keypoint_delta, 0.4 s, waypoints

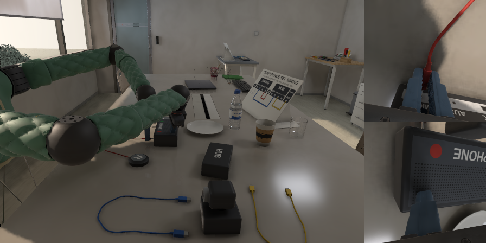R -39 442 1043, -14 90 40, -31 -43 85, 0. L -158 484 1052, 0 100 0, 1 0 100, 10. Base. Camera 516, 0 36 93, 100 -1 0

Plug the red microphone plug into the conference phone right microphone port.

R501510501498500498498500498 L505500500502500490502500510 B500500500
